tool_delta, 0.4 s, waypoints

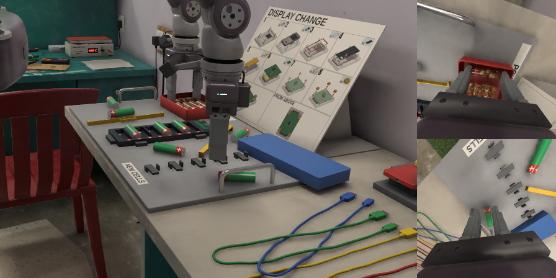R 27 293 780, -1 100 0, -1 0 100, 28. L -50 324 1247, -1 100 0, 86 1 51, 64. Base. Camera 363, 1 33 94, 100 -4 0

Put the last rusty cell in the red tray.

R500500500500500500500 L501501501500500500510 B500500500
